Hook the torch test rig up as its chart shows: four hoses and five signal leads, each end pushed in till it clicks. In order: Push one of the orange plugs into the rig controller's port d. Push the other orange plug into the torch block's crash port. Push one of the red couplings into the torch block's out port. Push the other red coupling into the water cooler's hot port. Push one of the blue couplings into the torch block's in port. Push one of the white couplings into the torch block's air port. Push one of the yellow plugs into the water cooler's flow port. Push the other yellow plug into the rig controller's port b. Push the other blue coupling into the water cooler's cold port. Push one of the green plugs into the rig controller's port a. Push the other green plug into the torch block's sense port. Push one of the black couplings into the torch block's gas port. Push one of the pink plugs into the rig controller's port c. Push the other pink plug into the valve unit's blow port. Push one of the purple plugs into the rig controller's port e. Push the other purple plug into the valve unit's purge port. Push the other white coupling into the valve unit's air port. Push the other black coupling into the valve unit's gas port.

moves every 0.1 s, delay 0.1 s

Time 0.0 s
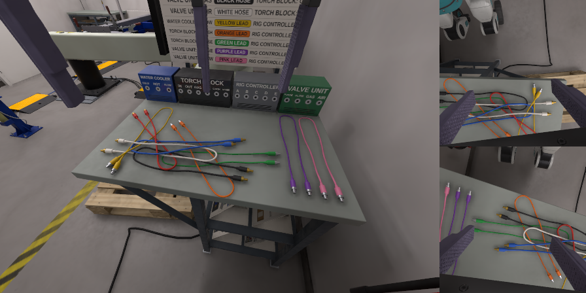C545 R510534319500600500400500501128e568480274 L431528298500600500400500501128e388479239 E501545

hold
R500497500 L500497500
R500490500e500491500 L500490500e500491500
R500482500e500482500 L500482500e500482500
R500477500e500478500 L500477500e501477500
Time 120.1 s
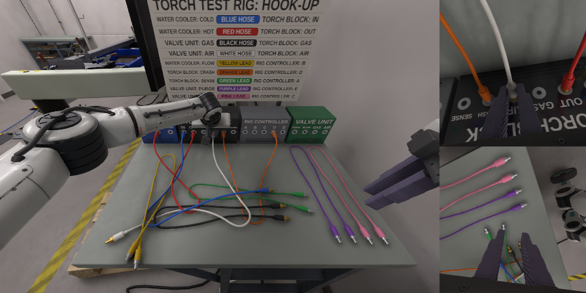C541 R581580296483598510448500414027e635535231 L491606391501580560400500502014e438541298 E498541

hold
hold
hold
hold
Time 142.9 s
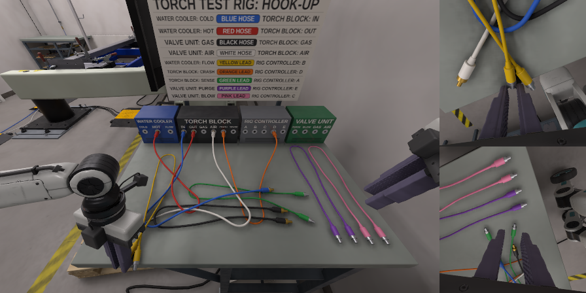C541 R581579296483598510448500414027e635535231 L438620275492596472596500471014e375546265 E498541

hold
hold
hold
L496499501
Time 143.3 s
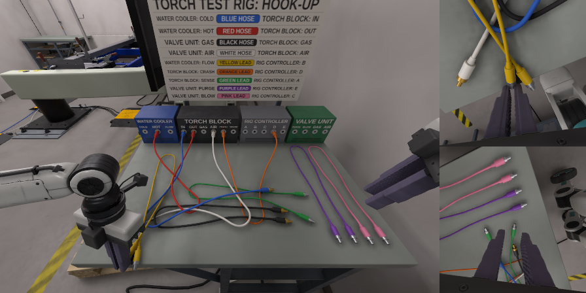C541 R581579296483598510448500414027e635535231 L438620275492596472596500471007e375546265 E498541

L492498502
L490499503
L491501503500500500516
L494501502
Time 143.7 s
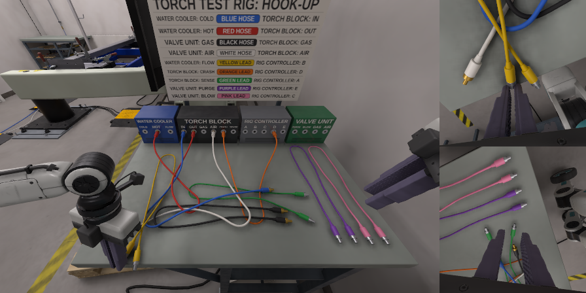C541 R581579296483598510448500414027e635535231 L435620276492596472596500471007e373546263 E498541

hold
hold
hold
hold
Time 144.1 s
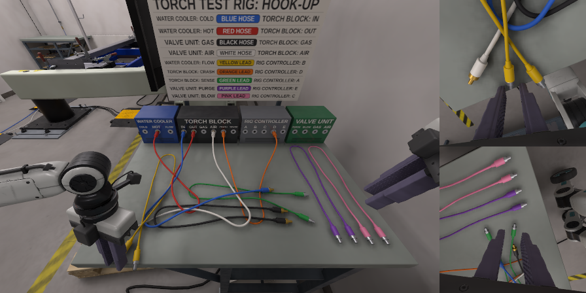C541 R581579296483598510448500414027e635535231 L434620276492596472596500471023e372546262 E498541

L501500501
L502500505
L503500510
L504500512
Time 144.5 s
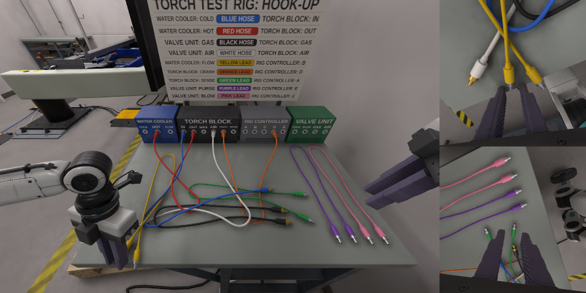C541 R581579296483598510448500414027e635535231 L434620277492596472596500471023e373546263 E498541

L504500512
L503500512
L503500511
L502500507
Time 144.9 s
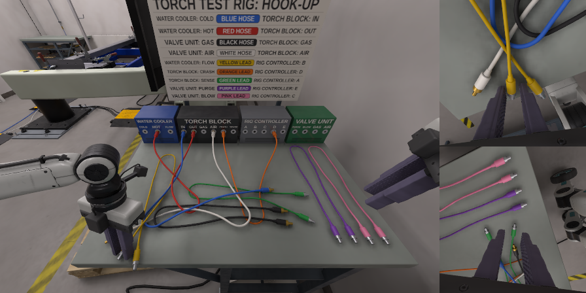C541 R581579296483598510448500414027e635535231 L436620282492596472596500471023e375546266 E498541

hold
hold
L500500500500500500477
hold
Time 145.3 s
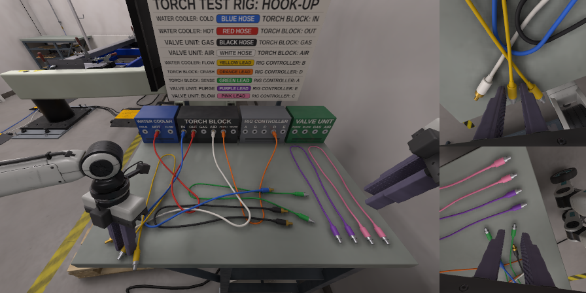C541 R581579296483598510448500414027e635535231 L436620284492596472596500471023e376546267 E498541

hold
hold
hold
hold
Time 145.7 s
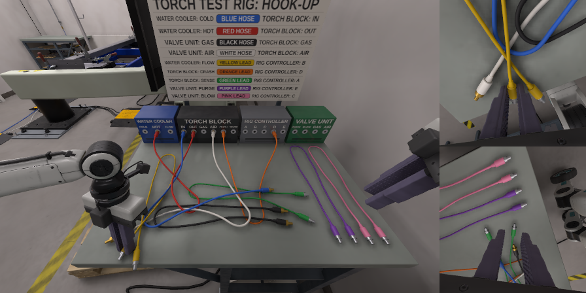C541 R581579296483598510448500414027e635535231 L436620284492596472596500471014e376546267 E498541

hold
hold
hold
hold
L500482501e500489501
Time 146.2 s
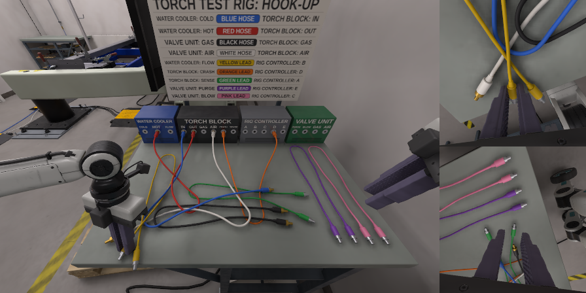C541 R581579296483598510448500414027e635535231 L436620284492596472596500471014e376546267 E498541

L503465504500496500500
L512464517500482500500
L521473531498467500500
L526481539497459500500
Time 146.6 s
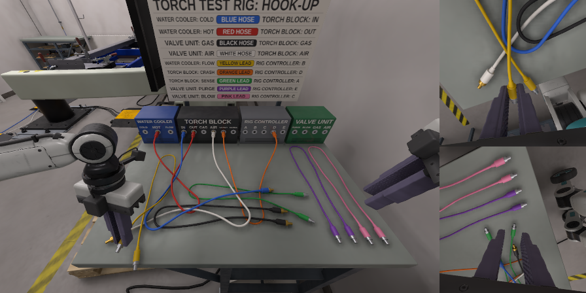C541 R581580296483598511448500414027e635535231 L440608289497596471599500489014e379541271 E498541

L527487540498458500500
L528489540498457499500e512494513
L527490541499457498500
L523490541499457499500
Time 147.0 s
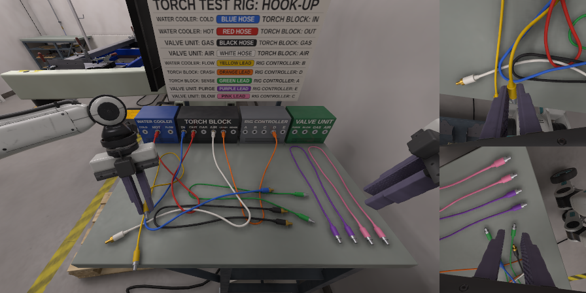C541 R581579296483598510448500414027e635535231 L450602304514594470590501544014e384540276 E498541

L519492540499457499500
L515493540500457498500
L510494540500457497500e499496500
L504496541500457497500e496495497
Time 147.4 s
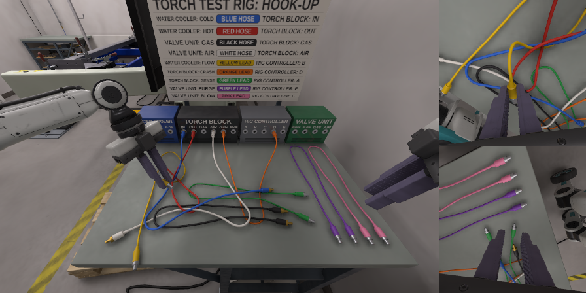C541 R581579296483598510448500414027e635535231 L460598324533593486538500593014e386539278 E498541

L500497541500456498500e497497498
L495498540500456498500e497496497
L490499541501457498500
L485501541502457498500
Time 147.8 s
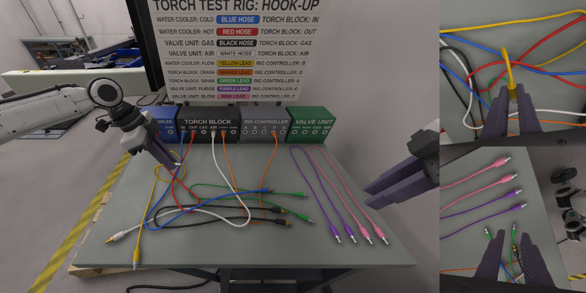C541 R581580296483598510448500414027e635535231 L459597339538592507481501598014e385537278 E498541

L482502540502457498500
L480503540502457498500
L479503541502457498500
L478504541502457499500e515493512
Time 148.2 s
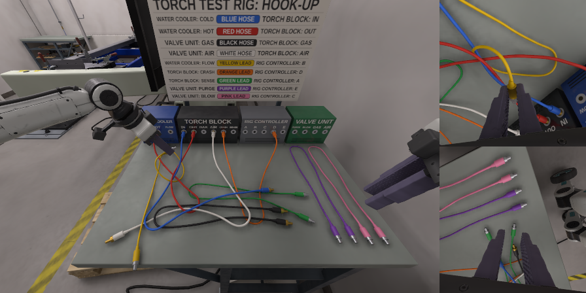C541 R581579296483598510448500414027e635535231 L452598357528591531426500567014e386537278 E498541

L480505541502459499500
L486508541502468500500
L492513538502478500500
L496515533501486500500
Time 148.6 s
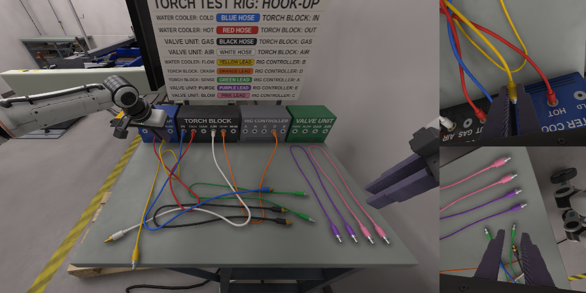C541 R581579296483598510448500414027e635535231 L444600375507590544401501516014e395535285 E498541

L499513526501492500500
L501508514
L501503504501499501500
L500500500
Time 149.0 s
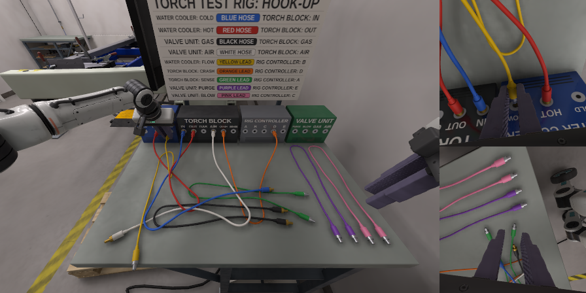C541 R581579296483598510448500414027e635535231 L443605386501589545400501501014e405538291 E498541

L500500500500500500500
L500500500
hold
hold
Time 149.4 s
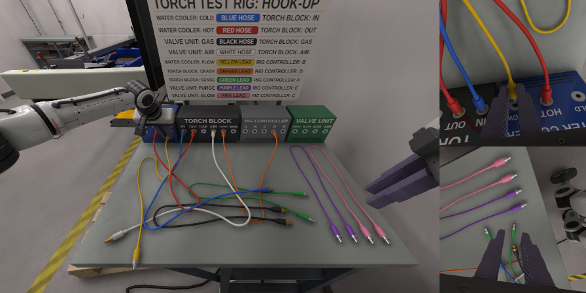C541 R581579296483598510448500414027e635535231 L443605387501589546400500501014e405538291 E498541

hold
hold
hold
hold
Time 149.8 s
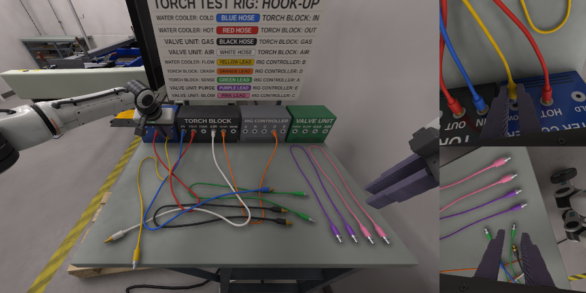C541 R581579296483598510448500414027e635535231 L443605386501589546400500501014e405538291 E498541

hold
hold
hold
hold
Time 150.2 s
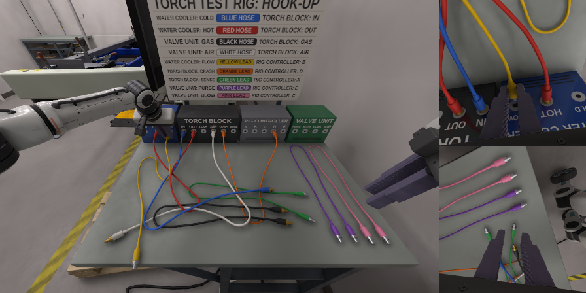C541 R581579296483598510448500414027e635535231 L443605386501589546400500501014e405538291 E498541

L500500502
L500500504501499500500
L500500505
L500500505
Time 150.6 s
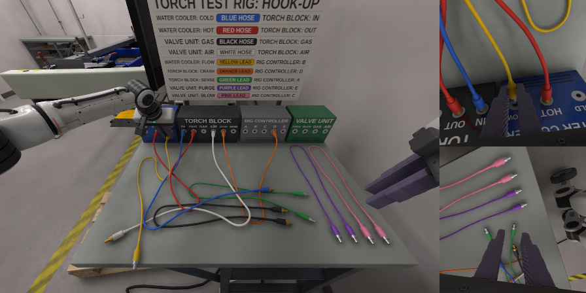C541 R581579296483598510448500414027e635535231 L443605387500589546400500500014e406538291 E498541

L500500505
L500500506
L500501507
L500501507
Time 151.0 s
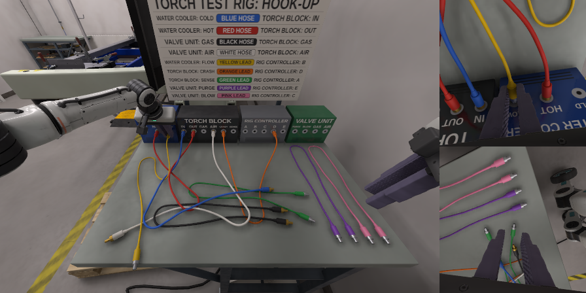C541 R581579296483598511448500414027e635535231 L443605390500589546400500500014e409539292 E498541

L500501508
L500501509
L500501511
L499501512
